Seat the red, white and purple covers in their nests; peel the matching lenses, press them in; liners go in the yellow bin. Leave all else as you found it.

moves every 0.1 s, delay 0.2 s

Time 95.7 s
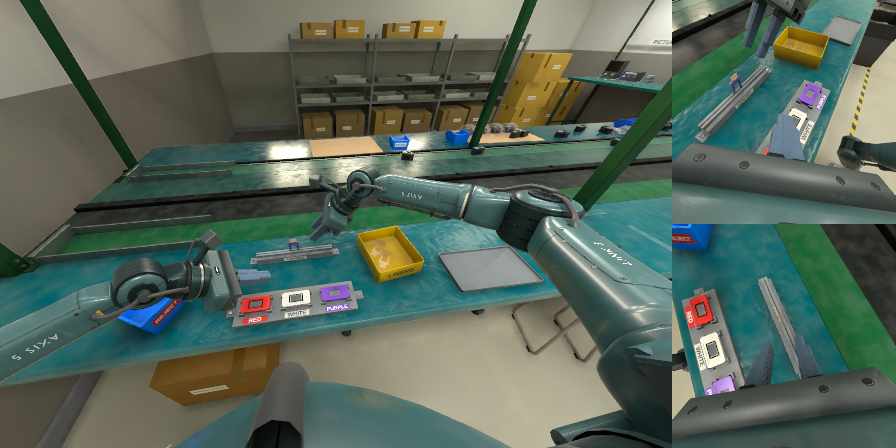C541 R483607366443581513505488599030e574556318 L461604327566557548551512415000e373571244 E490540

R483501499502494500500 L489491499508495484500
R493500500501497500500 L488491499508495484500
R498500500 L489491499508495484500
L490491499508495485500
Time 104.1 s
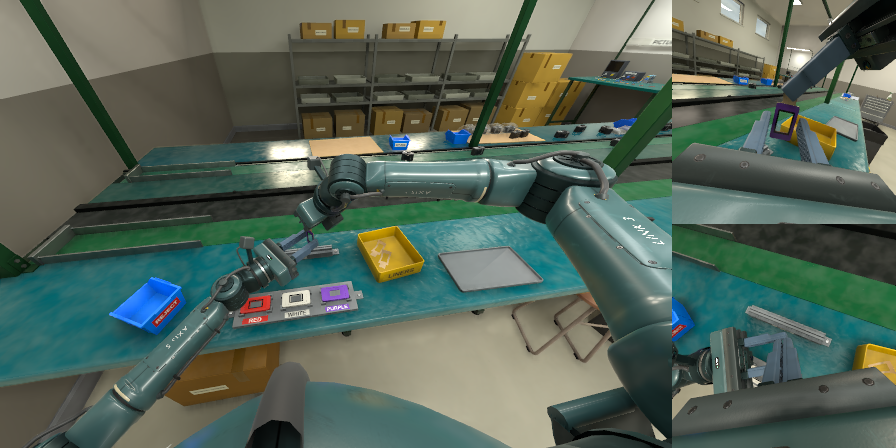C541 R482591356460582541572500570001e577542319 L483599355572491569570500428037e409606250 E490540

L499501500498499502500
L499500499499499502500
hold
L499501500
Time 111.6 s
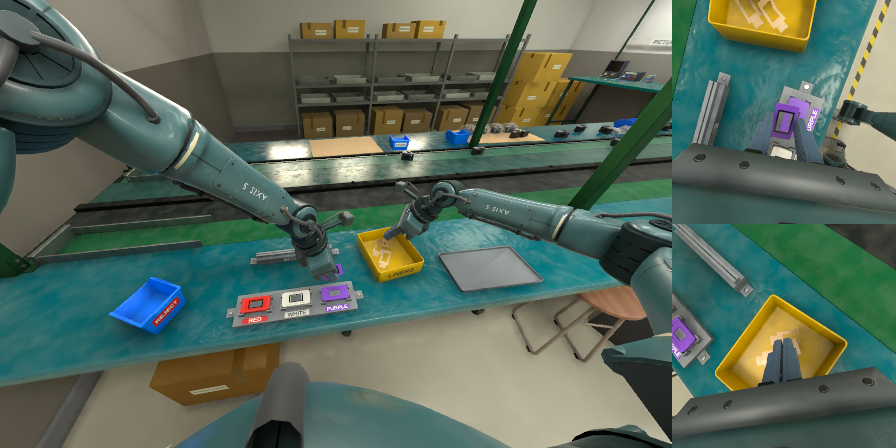C541 R537617374451584523543500590001e606556301 L498614335526595515525509404029e446504292 E490540

L501524494492505515500e517529509
L500521496494504512500e514525507
L500515497497502508500e509517504
L500508498498501504500e504511503
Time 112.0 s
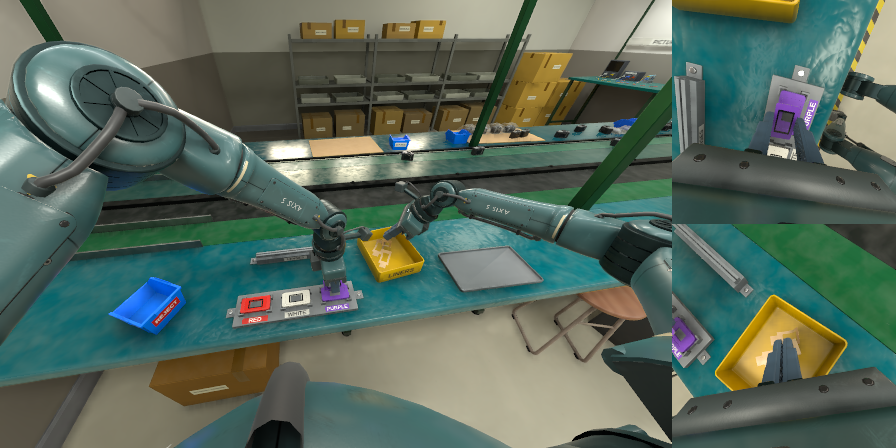C541 R537617374451584523543500590001e606556301 L499621333507600504517502402029e454514295 E490540

hold
hold
hold
hold
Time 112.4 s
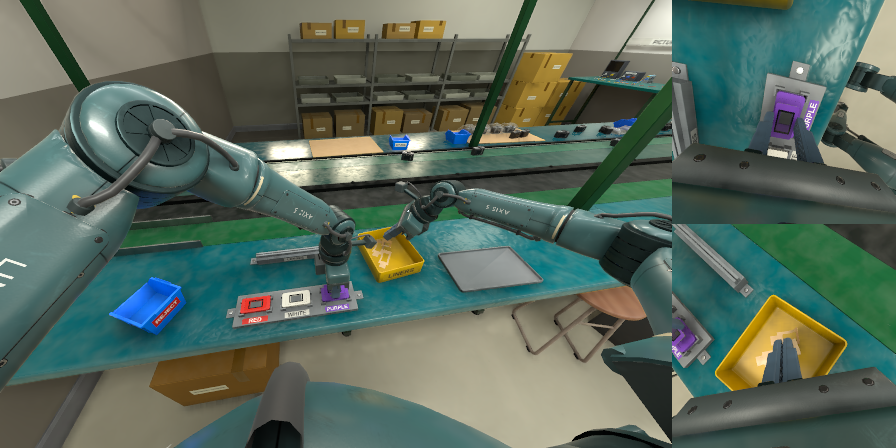C541 R537617374451584523543500590001e606557300 L499626332500600500515500401029e457519297 E490540

R500500500500500500529 L501503499
L502506499e499506502
L502506499e497508503
L500504500e496507503
L500502500e497503501
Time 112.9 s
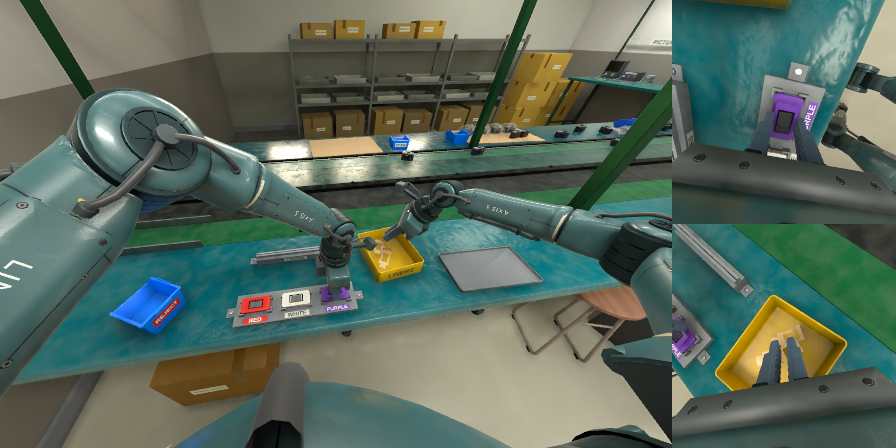C541 R537617374451584523543500590015e606557301 L500628331500600500515500401029e457521297 E490540

L500501500
hold
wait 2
L500500500500500500510
hold
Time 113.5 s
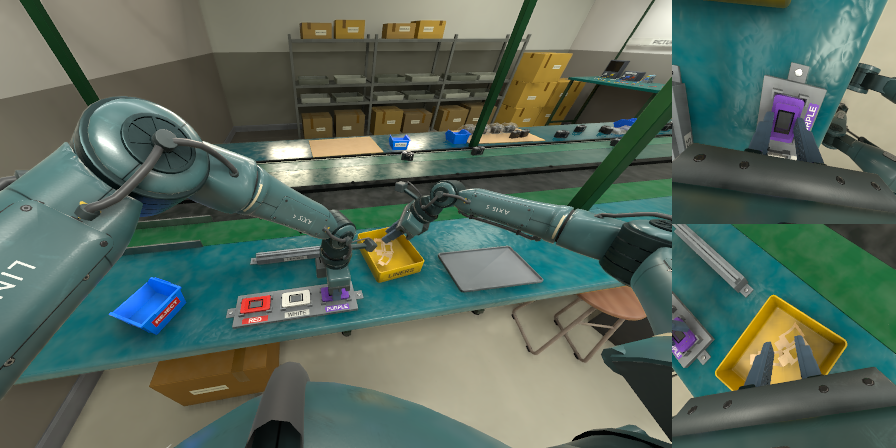C541 R537617374451584523543500590030e606557301 L500628331500600500515500401029e455522298 E490540

hold
hold
L500499500
L500496500500500500495e496500501
L500495500e495498500
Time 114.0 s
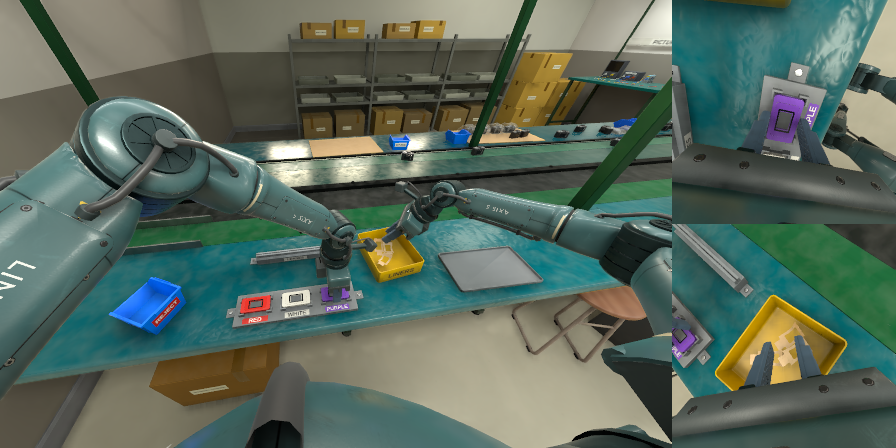C541 R537617374451584523543500590030e606557301 L500628331500600500515500401039e455522298 E490540

L500498499500500500497e498499500
Le499500500
L500500500
hold
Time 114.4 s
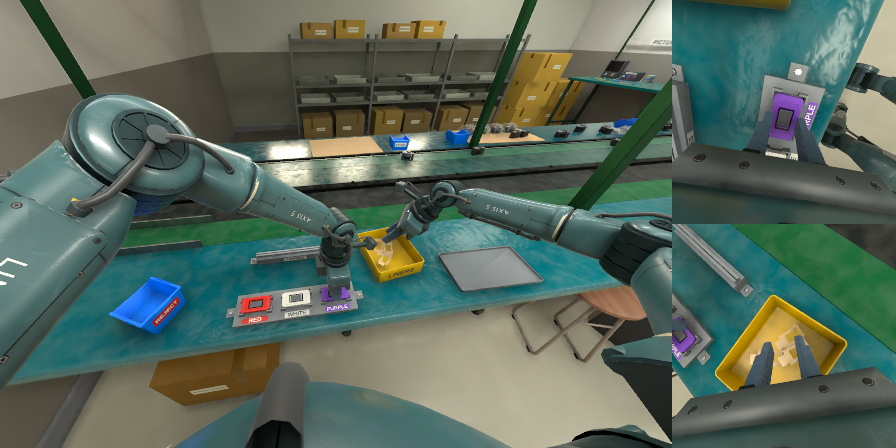C541 R537617374451584523543500590030e606557301 L500627331500600500515500401032e454522298 E490540

hold
hold
L500500500500500500468
hold
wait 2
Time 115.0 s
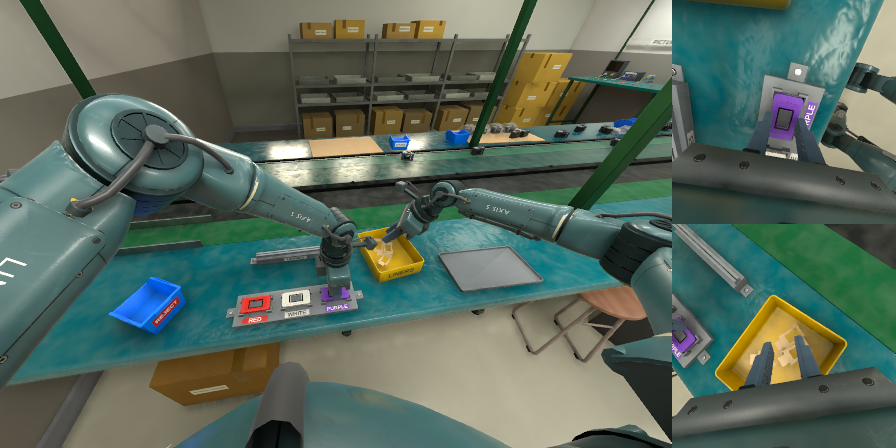C541 R537617374451584523543500590030e606556301 L500627331500600500515500401029e454522298 E490540

hold
hold
L500502500
L500505500
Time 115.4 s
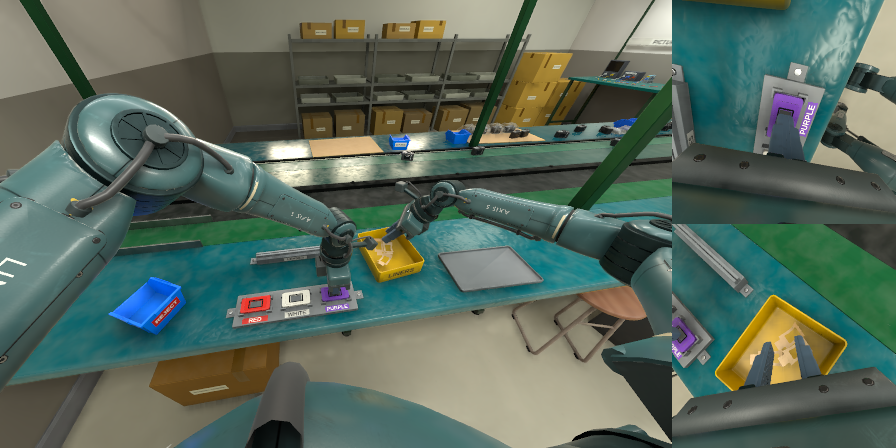C541 R537617374451584523543500590030e606556301 L500627331500600500515500401000e454522298 E490540

L500508500e497509503
L500509500e496510503
L500510500e495512503
L499514500e497514503
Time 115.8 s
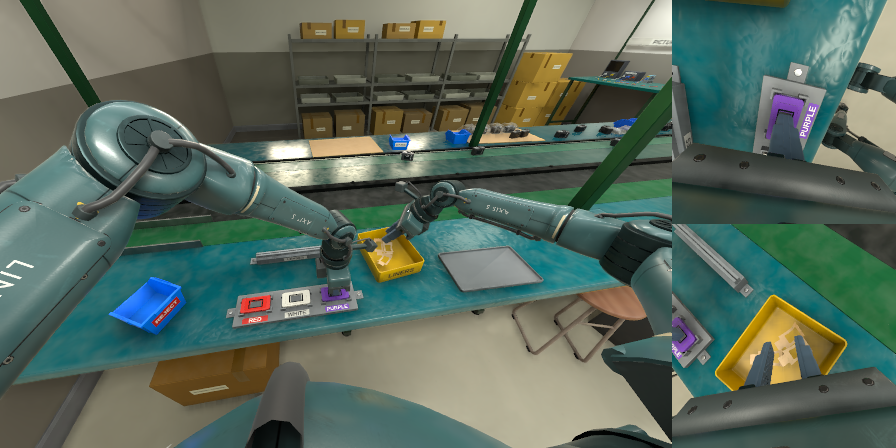C541 R537617374451584523543500590030e606557301 L500629331500600500515500401000e454524298 E490540

L499516500e499512502
Le501511502
hold
hold
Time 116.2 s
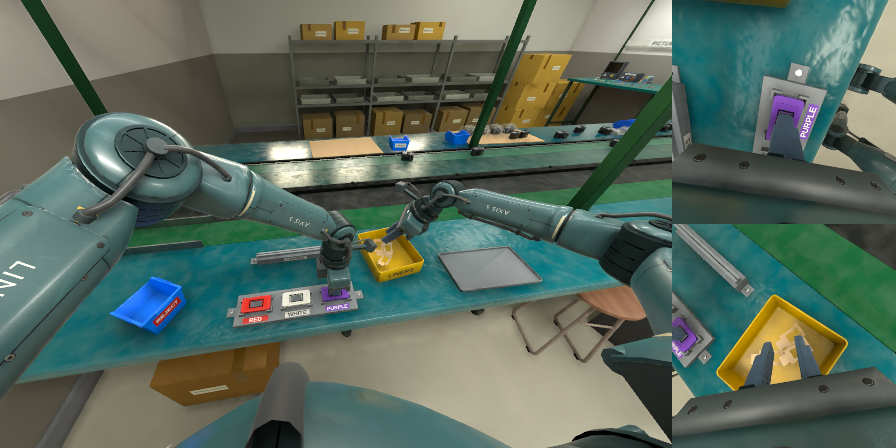C541 R537617374451584524543500590030e606557301 L500629332500600500515500401000e452526300 E490540

L499513500
L500507500e497506501
L500502500e494504501
L500496500e495499500
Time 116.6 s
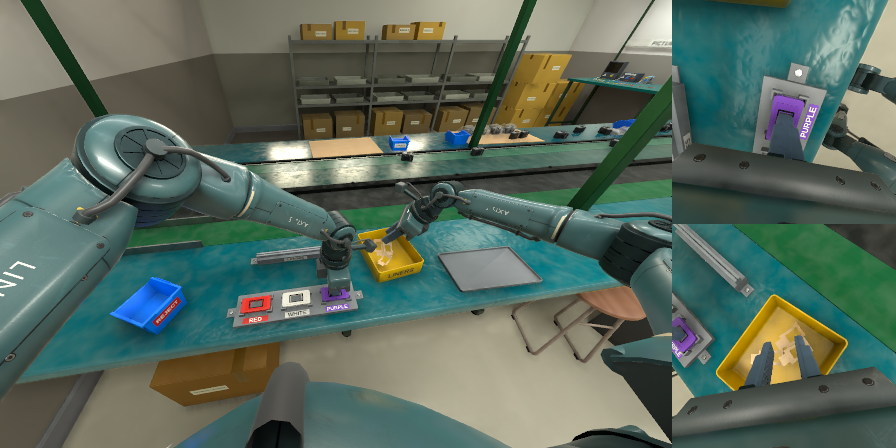C541 R537617374451584523543500590030e606557301 L500629332500600500515500401000e451526300 E490540

L500493500e496497500
L500494500
hold
hold
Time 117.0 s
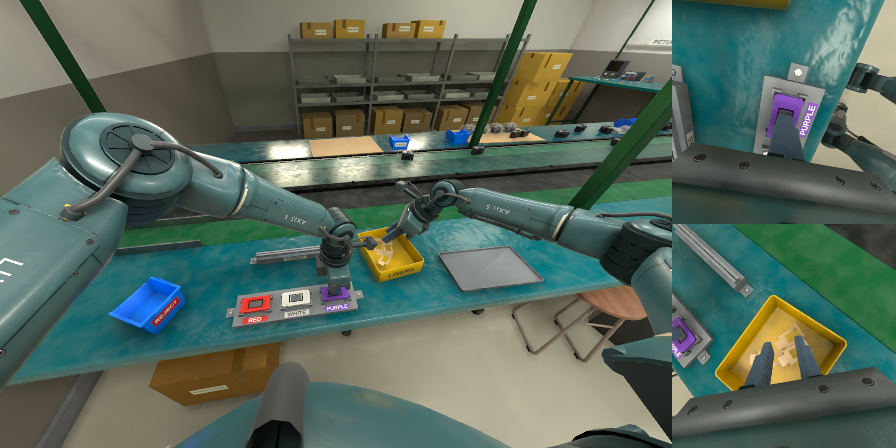C541 R537617374451584523543500590030e606557301 L500626331500600500515500401000e449526299 E490540

hold
R500492500500500500530 L500492500500500500540e495498500
R501483498 L500483499500500499540e487495500
R507473493 L497472495501500497540e473490499
R513468487 L494465491501500493540e464483496
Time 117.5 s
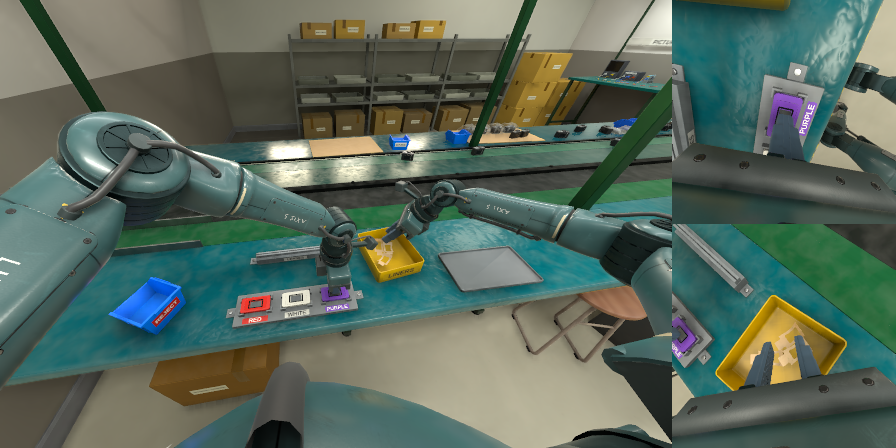C541 R537616374451584523543500590031e606556300 L500625331500600500515500401000e448525299 E490540

R517471483 L490468487502500489540
R518479483 L488477483502500486533
R514487487 L488483483502500486500
R508492492 L490486485501500488500
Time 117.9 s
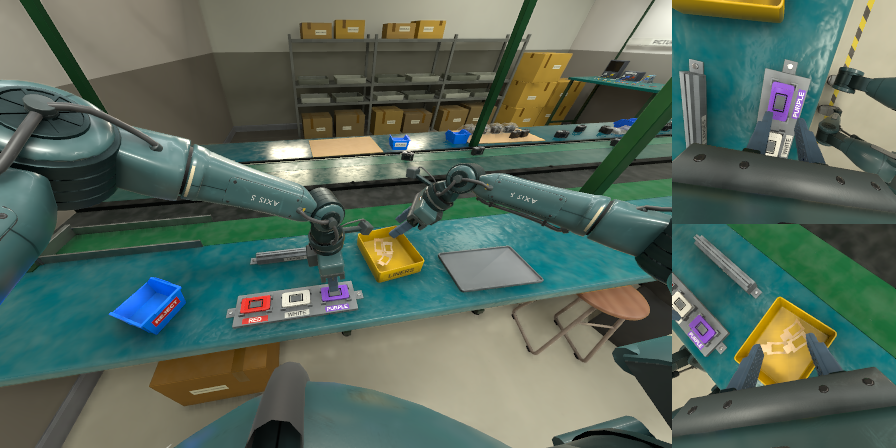C541 R542604369451584524543500590060e612551295 L497612328510600502515501401036e434518297 E490540

L493490490501500491500
R501500499 L496495494500500495500
L498498497500500498500
hold
